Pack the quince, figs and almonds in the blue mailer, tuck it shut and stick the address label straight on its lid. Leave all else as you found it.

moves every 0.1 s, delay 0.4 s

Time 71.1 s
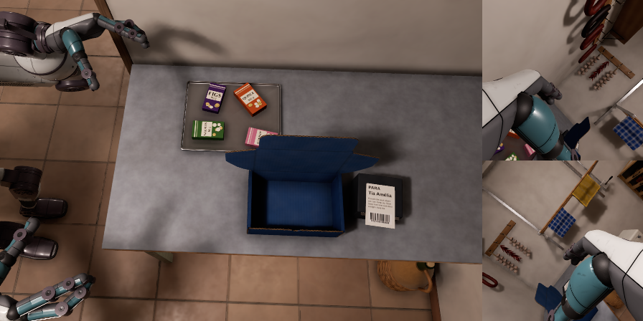C569 R421664264567506574575494434119t521486652i530630654m506630655e334767201 L431671368573514433431516429119t521513652i530370654m506370654e355775428

hold
B501498502
B503493507
B506487515
B510480522
B513475528
B515471533
B517468537
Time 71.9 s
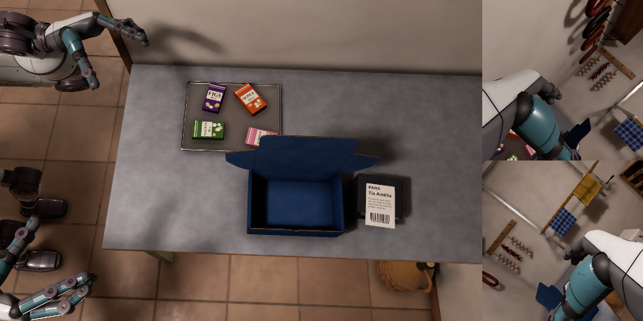C569 R422663265566506575575494435119t521486652i530630654m506630655e335767200 L431671369574514434432516428119t521513652i530370654m506370654e355775427

B518466538
B517466538
B516468537
B515471534
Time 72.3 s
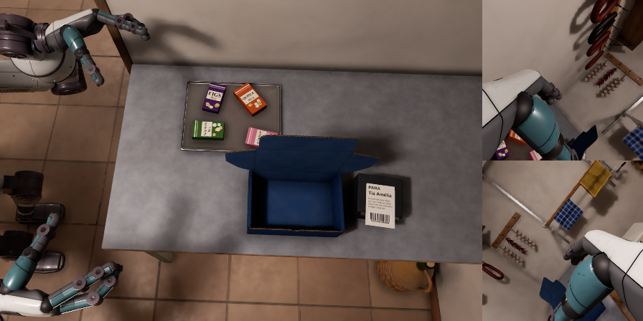C569 R433664268559506581581494442119t521486652i530630654m506630655e350767197 L432671373579514440439516423119t521513652i530370654m506370654e351775425

B514474530
B511479524
B508485517
B504491510
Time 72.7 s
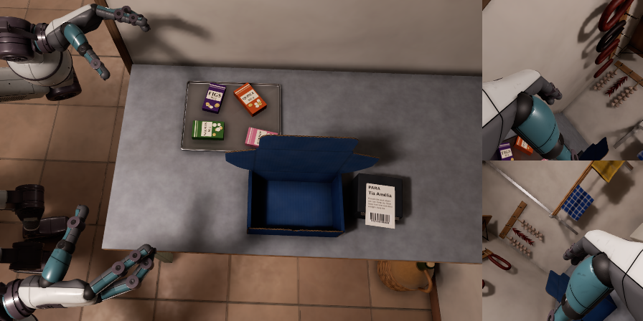C569 R445664274549506587587494451119t521486652i530630654m506630655e371767193 L433671378585514450448517416119t521513652i530370654m506370654e346775420

hold
hold
hold
hold
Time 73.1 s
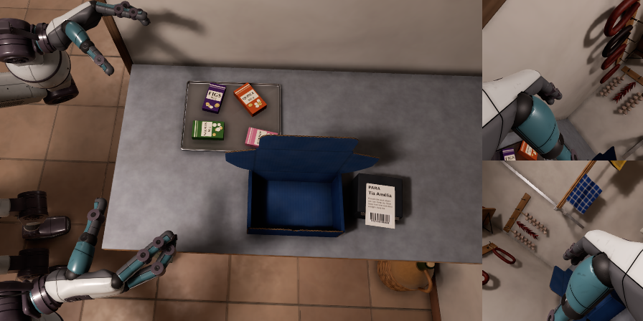C569 R453664278543506590590494457119t521486652i530630654m506630655e386767193 L434672381589514456454516413119t521513652i530370654m506370654e343775417

hold
hold
hold
hold
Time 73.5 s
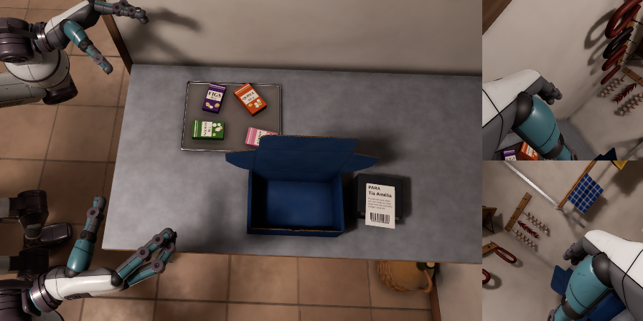C569 R452664278543506590590494457119t521486652i530630654m506630655e387767193 L433671382589514456454516413119t521513652i530370654m506370654e343775417

Le496495509
Le491490520
Le488486526
Le488486525
hold
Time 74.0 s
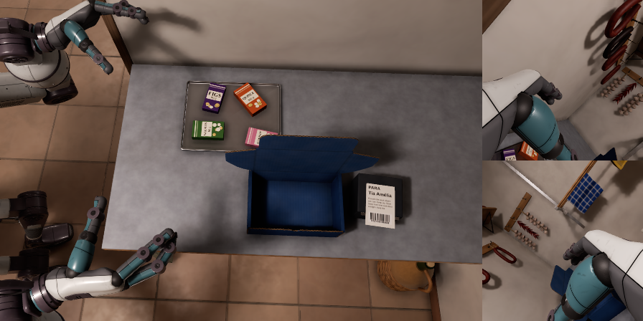C569 R452664278543506590590494457119t521486652i530630654m506630655e387767193 L433672381589514456454516413119t521513652i530370654m506370654e343775417

hold
hold
hold
hold
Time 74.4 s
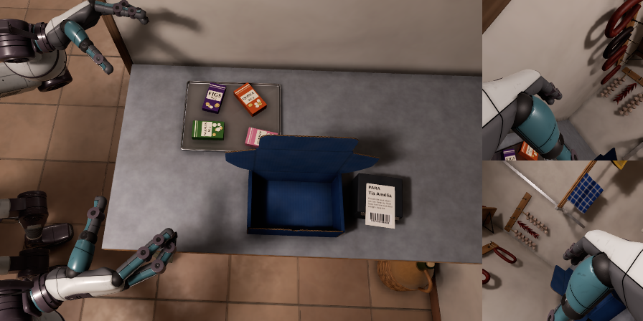C569 R452664278543506590590494457119t521486652i530630654m506630655e387767193 L433672381589514456454516413119t521513652i530370654m506370654e339770426

R503500507500498494500t500502501i500498501m500498500 L500499500t500498501i500502501m500502500
R507501516500494487500t500505501i500495501m500494500 L500498500t500495501i500505501m500506500
R510505525501489480500t500508501i500492501m500491500e479528515 L500497499t500492501i500508501m500509500
R511507530504485476500t500510501i500490500m500490500e476532521 L500496499500500499500t500490501i500510500m500510500
R510509530510480484500t500511500i500490500m500489500e481522512 L500497499t500489500i500510500m500511500
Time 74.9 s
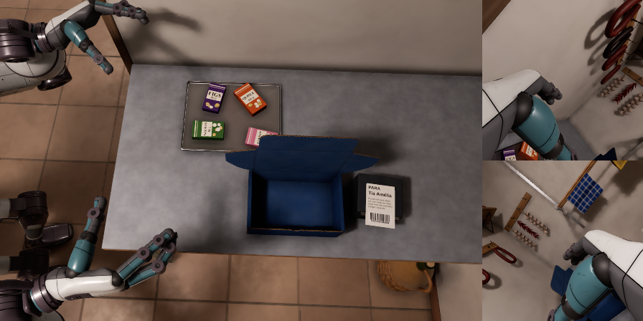C569 R452663279543505590590493458119t521486652i530630654m506630655e387767193 L433671381589514456454516413119t521513652i530370654m506370654e338769427

R509511528516475495500t500511500i500490500m500489500e490506497 L500497500t500489500i500510500m500511500
R510511524519472504500t500511500i500490500m500489500e498495488 L499496499t500489500i500510500m500511500
R512513521520471517500t500506500i500489500m500489500 L500496498t500489500i500511500m500511500
R511512519520471527500t500505500i500496500m500495500 L500495499500500499500t500489500i500511500m500511500
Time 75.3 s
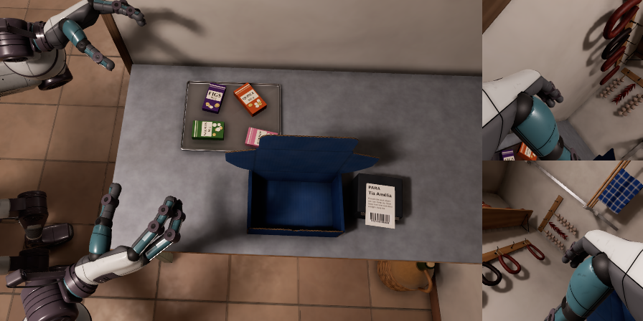C569 R455665291525493597591468474103t522496653i530619655m506620654e380776198 L433670381589513456454517413102t522504653i530381655m506380654e339769427

R509511518520472530500t500504500i500496500m500496500 L499494500t500490500i500511500m500511500e502496502
R507510517520473531500t500504500 L499493499500500499500t500490500i500511500m500511500e503495502
R506509516520474532500t500501500m500499500 L499493498500500499500t500491500i500511500m500511500e505496501
R506508516520475533500t500508500i500494500m500496500 L500493498500500499500t500491500i500505500m500505500
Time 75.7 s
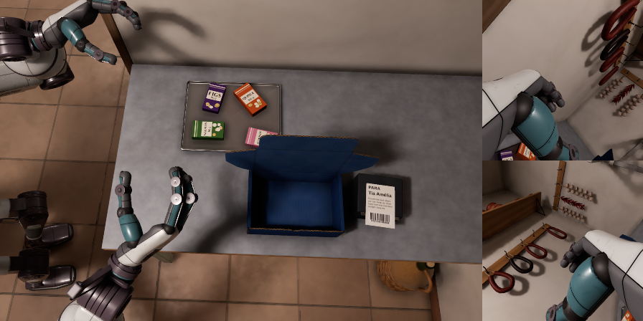C569 R458669301488467593599486507078t522508653i530606655m506606654e379776196 L433668380589513456454517413076t522490653i530394655m506394654e341768427

R506508517520476534500t500501500i500500499m500499500 L500493498500500499500t500493500i500505500m500505500
R506508518519476534500i500501500 L499492498500500499500t500497500i500503500m500503500
R507508520517476534500 L498491498500500499500t500502500i500501500m500501500
R508507521514477535500m500501500 L499491498500500499500t500496499i500504499m500502499
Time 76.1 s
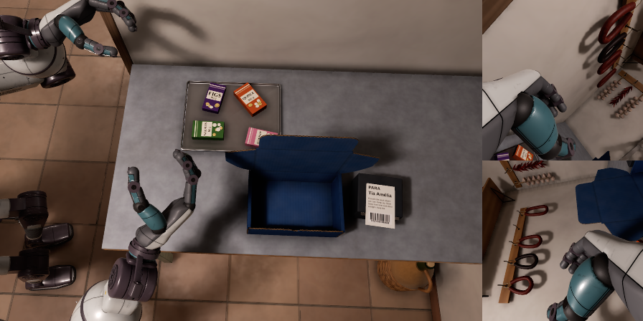C569 R460671307478433571585523548073t522511653i530604655m506604655e380780206 L433665380589512456455518413050t522478653i530408655m506408655e342766427

R509508524512477537500 L500491498500500498500t499500500i500501500m500501500
R510509526511477538500 L499490498t500498500i500502500
R510511529510477539500 L499491498t500494499i500504499m500502500
R511513531509479539500 L499491498500500499500t500499500i500499500m500501500
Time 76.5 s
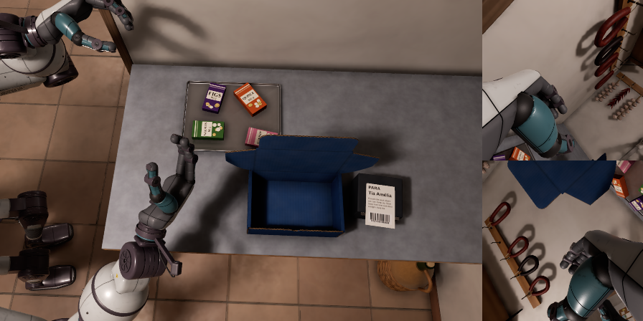C569 R464674315500410544543540581071t522513653i530604655m506603655e379785216 L432662379589510456455518413044t522475653i530411655m506410654e346764427

R512515535510481540500 L499491498e506494501
R513516538510483540500 L499491498500501499500e505494502
R513516539509486538500 L499492498500501498500i500499500m500499500e504495500
R513516538508488536500 L499492498e506495499
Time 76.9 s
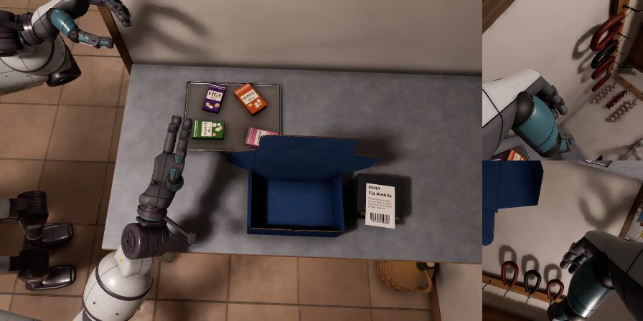C569 R470678326538415536489535593071t522512653i530604655m506604655e385780213 L432658378589509456455519413037t522471653i530415654m506412654e349762426

R514517535507490535500 L499492498e506495499
R515520533506491535500 L500493498500500499500e505495499
R517522533506493537500 L500494499e505496500
R521527535505496540500 L500494499499500499500e505496500
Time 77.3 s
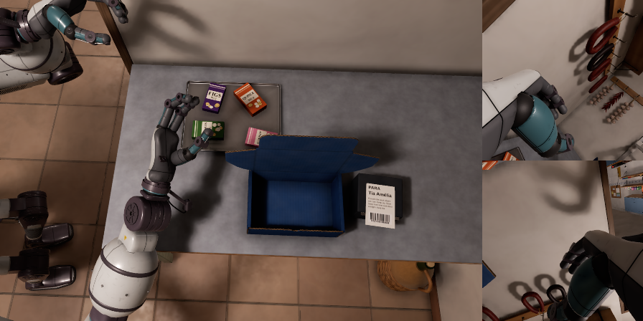C569 R477686343572442538455504589071t522512653i530604655m506604655e398764207 L432654377589507456455520413040t521472653i530412654m506412654e352759427

R524530536504499542500 L499493499e506495499
R524531535504502543500 L499493499500500499500
R524532535502507544500 L500494499
R524533536499512543500 L500494499500500499500
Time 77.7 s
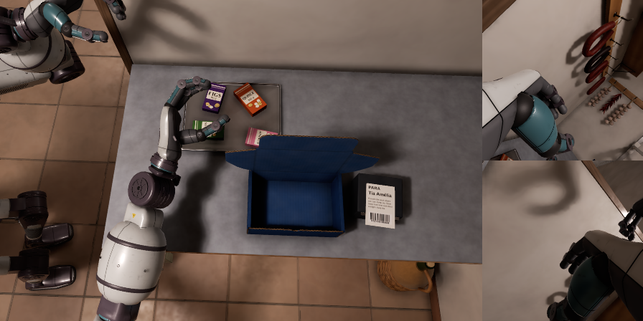C569 R484697358588482544453469583071t522512653i530604655m506604655e413739205 L432651377590506456456521413040t521472653i530412654m506412654e354757426

R524533537496517541500 L499494499
R524535537492522538500 L499495499
R521533534489526534500 L500496500
R515531530486527527500e502469585 L500497500500500499500
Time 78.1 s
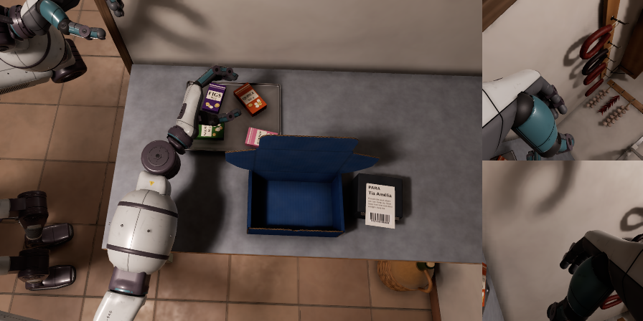C569 R495713373585537538488444582071t522512653i530604655m506604654e425716216 L432648376590504456456521413040t521472653i530412654m506412654e357755426

R511528527485527522500e494479587 L499497499
R507525523486527517500e488490588 L499497499
R504525520486526512500e481498587 L500497500
R502519515488521507500 L500497500
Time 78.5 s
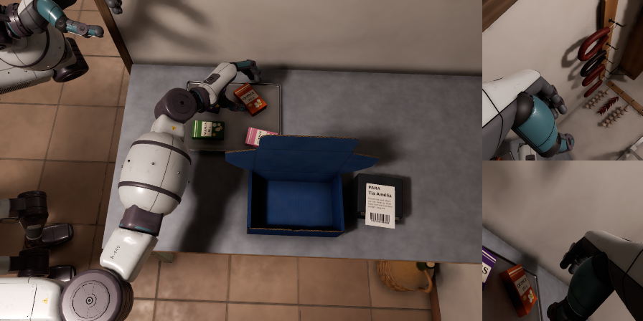C569 R504731386561579505543462582071t522512653i530604655m506604654e431696245 L431646376590504456456521413040t521472653i530412654m506412654e359753426

R499512510492515503500
R498505504495508500500 L499498498
L500499498
hold
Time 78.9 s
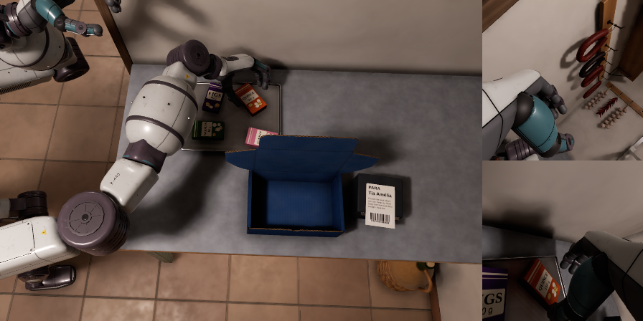C569 R507742393535588469578491562071t522512653i530604655m506604654e426691282 L431645375590503456457521412040t521472653i530412654m506412654e359753425

R500501501500500500500
R499501501
hold
hold
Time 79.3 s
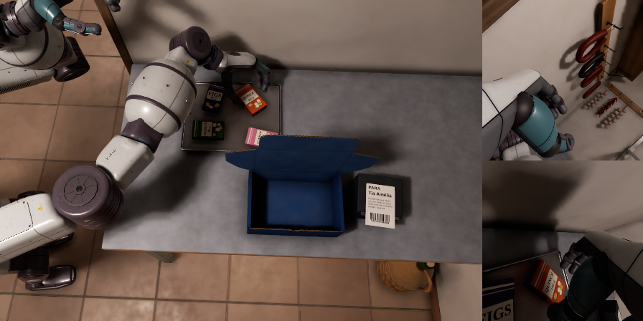C569 R506744394530587460584496554071t522512653i530604655m506604654e421692296 L431644375590503456457521413040t521472653i530412654m506412654e360752425

R502509499
R504518499
R503521500
R502517500
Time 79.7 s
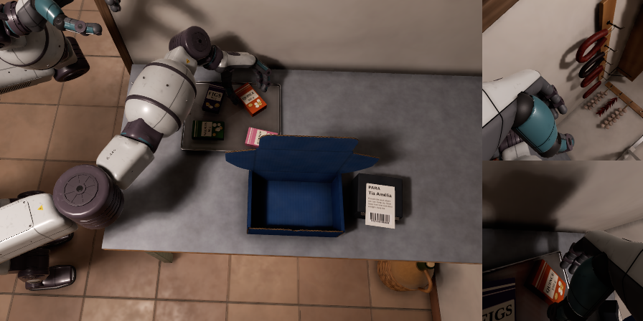C569 R506744394530587460584496554071t522512653i530604655m506604654e421692296 L431644375590503456456521413040t521472653i530412654m506412654e360752425

R500509500
hold
hold
R500501500
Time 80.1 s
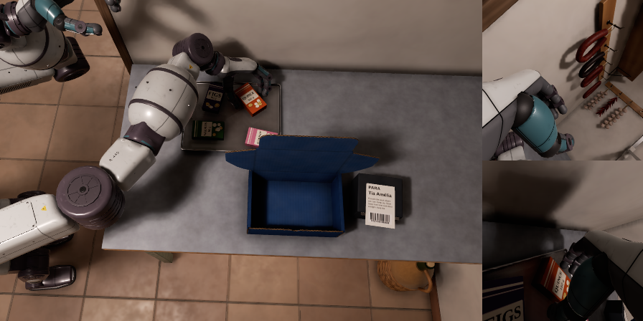C569 R507751394530587460584496554071t522512653i530604655m506604654e421695296 L431644375590503456456521413040t521472653i530412654m506412654e360752425

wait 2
Rt500504500i500497500m500496500
Rt500507500i500493500m500493500
Rt500510500i500490500m500490500
Rt500511500i501488500m500489500
Rt500499500i501498500m500499500
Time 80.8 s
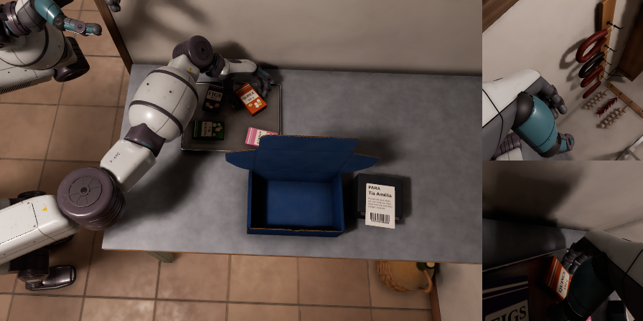C569 R507752394530587460584495554071t522512653i530604655m506604654e421697296 L431644375590503456456521413040t521472653i530412654m506412654e360752425

Rt500501499m500501499
Rt500506499i500499500m500499499
Rt500514498i500492499m500494499
R500497500
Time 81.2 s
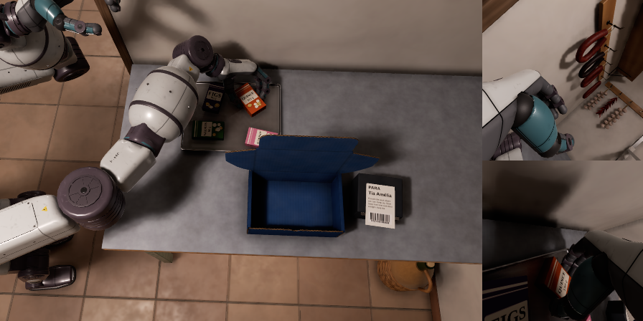C569 R507752394531587460584495554054t522521654i529595655m506595655e421697296 L431644375590503456456521413040t521472653i530412654m506412654e360752425

R500488500i500491499m500493499e500490500
R501476498t500512499i500492499m500493499e501484497
R502464495500498500500e504480492
R503460491501496501500e507480483
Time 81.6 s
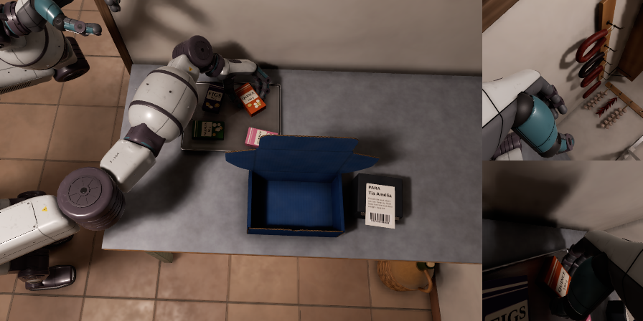C569 R507752394530587460584495554052t522523653i530594655m506595654e421697296 L431644375590503456456521413040t521472653i530412654m506412654e360752425

R505460486501494501500e509480476
R505467484501494501500
R504475487501496501500
R502485493500497501500
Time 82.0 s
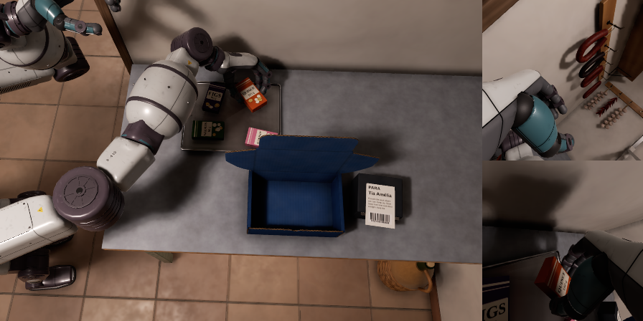C569 R508741393531587461583495556050t522523653i530593655m506594655e422691295 L431644375590503456456521413040t521472653i530412654m506412654e360752425

hold
hold
hold
hold
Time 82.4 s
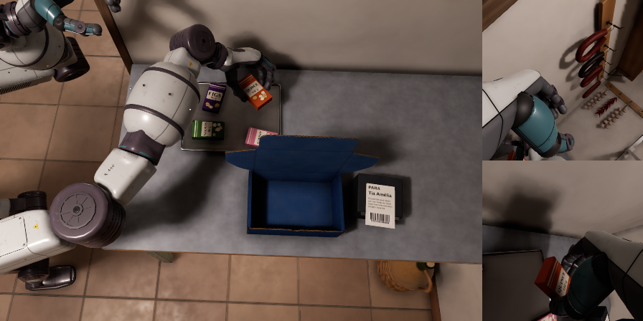C569 R509728387533588464579496562050t522523653i530593655m506594655e425684285 L431644375590503456456521413040t521472653i530412654m506412654e360752425

R493499489
R485499478500499500500
R479498465501498500500e511496448
R474499456501497501500e510494439
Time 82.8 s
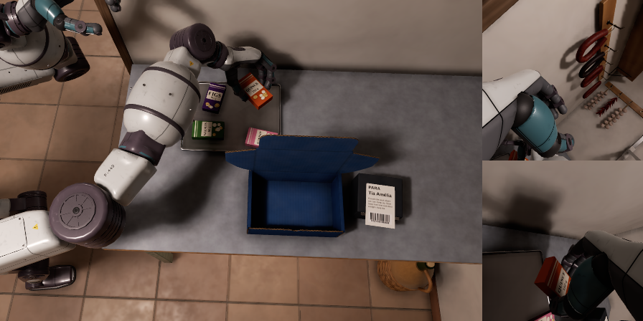C569 R510728387533587464578496563050t522523653i530593655m506594655e425684284 L431644375590503456456521413040t521472653i530412654m506412654e360752425

R470499452500497501500
R468500452500497501500
R468500454500498502500
R468500453500498502500e498499446
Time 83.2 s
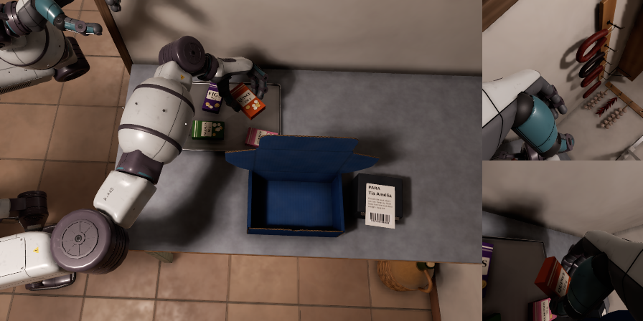C569 R503728376534587466576495564050t522523653i530593655m506594655e429683271 L431644375590503456456521413040t521472653i530412654m506412654e360752425

R468500453500498501500e495498446
R468500452500498501500e492498446
R470499452500497502500e489497446
R473499450
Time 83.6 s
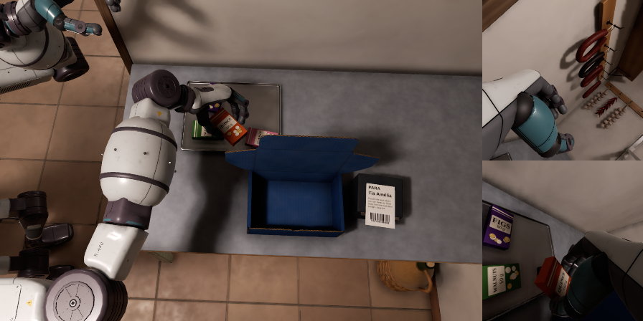C569 R490728356535588468573495568050t522523653i530593655m506594655e431683244 L431644375590503456456521413040t521472653i530412654m506412654e359752425

R479498448499498502500
R487497446499497502500e480502444
R503495448500497501500e478499448
R521494453500498501500e480500457
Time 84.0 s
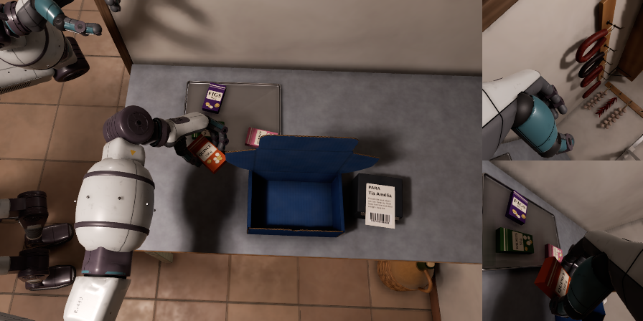C569 R477728335537588471570495571050t522523653i530593655m506594655e428682220 L431644375590503456456521413040t521472653i530412654m506412654e360752425

R537495464500499502500e487500474
R548497475500499502500e494502488
R553496485e501501502
R554497490500499500500e505501509
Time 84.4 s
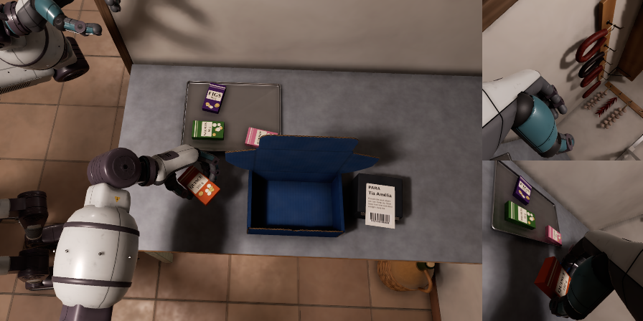C569 R475726313538588472567495574050t522523653i530593655m506594655e420683197 L431644375590503456456521413040t521472653i530412654m506412654e360752425

R555499494e508501515
R556500497500499499500e509502518
R555501500e512502525
R555503502500499499500e512504527
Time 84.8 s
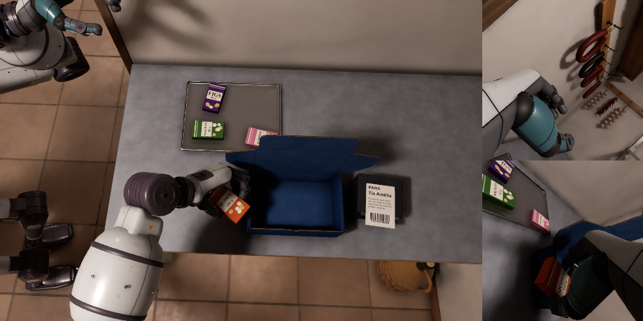C569 R496725303536589473566497575050t522523653i530593655m506594655e417683191 L431644375590503456457521413040t521472653i530412654m506412654e360752425

R554506506e513505532
R549512508e512507533
R531525506e507513521
R512538503e503519508
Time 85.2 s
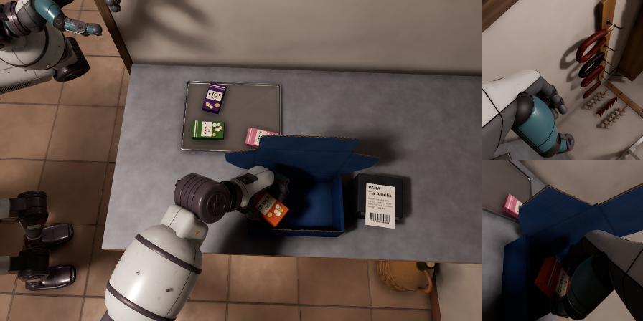C569 R520725302536589473565497576050t522523653i530593655m506594655e421684200 L431644375590503456457521413040t521472653i530412654m506412654e360752425

R502544501e500521500
R499544500e499521498
R499536500e498517497
R500525501e499512500
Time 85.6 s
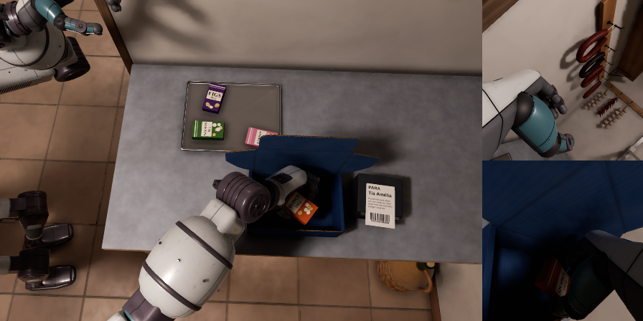C569 R537733305536589473565497576050t522523653i530593655m506594655e426687213 L431644375590503456457521412040t521472653i530412654m506412654e360752425

R500512501e500506501
Rt499513498
hold
hold
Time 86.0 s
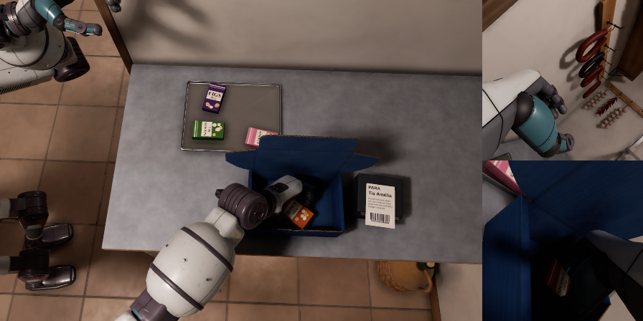C569 R537750305537589473565496576050t522523653i530593655m506594655e426695213 L431644375590503456456521413040t521472653i530412654m506412654e360752425

R500501500t500509498i500495499m500495499
Rt500503500i500498500m500498500
Rt500499500i500501500m500501500
R499497500
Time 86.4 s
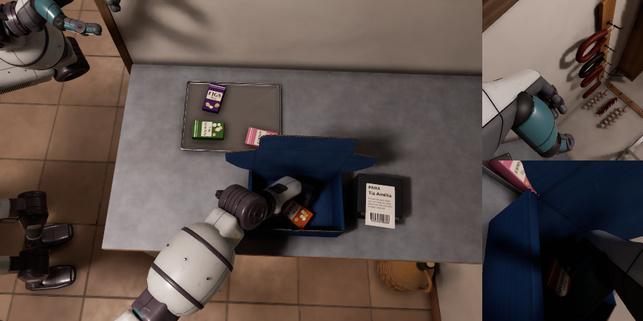C569 R537752305537589473565496576050t522523653i530593655m506594655e426697213 L431644375590503456456521413040t521472653i530412654m506412654e360752425

R500487500i500501500m500501500
R500474500t500499500i500501500m500501500
R500461500t500497500i500503500m500503500e500481499
R498453500t500494500i500506500m500507500e499477498
